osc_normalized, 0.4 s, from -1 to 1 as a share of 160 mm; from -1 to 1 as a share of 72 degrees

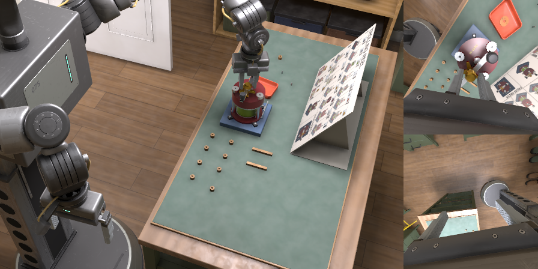R 441 -371 458, 0 0 -100, -99 -10 0, 110. L 552 430 199, 0 0 -100, 88 47 0, 33. Base. Camera 868 -813 1418, -23 61 -76, 93 37 2

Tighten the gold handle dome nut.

[0.000, 0.000, 0.000, 0.000, 0.000, 0.000, -1.00, -0.031, -0.022, 0.335, 0.000, 0.000, 0.000, 0.18, 0.000, 0.000, 0.000]
